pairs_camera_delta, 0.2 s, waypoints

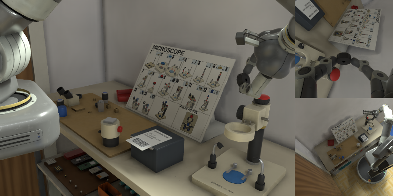R 259 -52 767, -19 36 91, 29 -87 40, 33, tips 0 -29 175, 30 126 156, 0 27 178, -30 125 156. Base. Camera 473, 1 -94 -34

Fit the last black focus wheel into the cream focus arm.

position x=+37 y=+4 z=-41 rotation rx=+2.5 ry=-1.0 rz=+2.8 grip=-15 thumb thumb_x=+0 thumb_y=+6 thumb_z=-2 index index_x=+0 index_y=+0 index_z=+0 middle middle_x=+0 middle_y=-9 middle_z=-2 ring ring_x=+0 ring_y=+0 ring_z=+0 | base forward=+0 left=+0 turn_left=+0.0
